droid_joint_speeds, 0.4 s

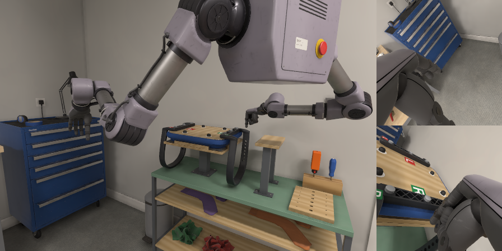R joints -28 48 124 2 -40 50, 431 -406 1066, 34 0 -94, 94 -10 33, 0, tips 21 44 80, 20 48 125, 5 43 75, -11 40 66, -27 38 60. L joints 24 24 90 24 -77 0, 592 424 1066, 0 0 -100, -100 0 0, 96, tips 15 12 123, 26 -105 124, 5 -106 125, -16 -106 122, -40 -102 103. Torso joints 613. Base. Camera -365 527 1263, 83 -54 -17, -54 -84 2

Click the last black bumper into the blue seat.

[-0.33, -0.30, 0.21, -0.86, -0.50, 0.51, 1.00, 0.000, 0.000, 0.000, 0.000, 0.000, 0.000, 0.000, 0.000, 0.000, 0.000, 0.000, 0.000, 0.000, 0.000, 0.000, 0.00, 0.00, 0.00, 0.00, 0.00, 0.00, 0.00, 0.000, 0.000, 0.000, 0.000, 0.000, 0.000, 0.000, 0.000, 0.000, 0.000, 0.000, 0.000, 0.000, 0.000, 0.000, 0.000, 0.000, 0.000, 0.000]
